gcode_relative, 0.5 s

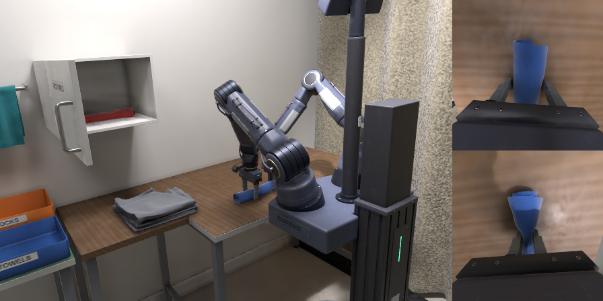R 448 -66 28, 3 0 -100, -100 -3 -3, 20. L 447 70 24, 4 0 -100, 100 1 4, 69. Base. Camera -726 942 665, 81 -52 -28, -55 -83 -6

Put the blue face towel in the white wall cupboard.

T1 G91 G1 X0.0 Y0.0 Z0.0 A0.0 B0.0 C0.0 S18.5
T2 G91 G1 X0.5 Y-0.6 Z2.3 A0.0 B0.0 C0.0 S63.6
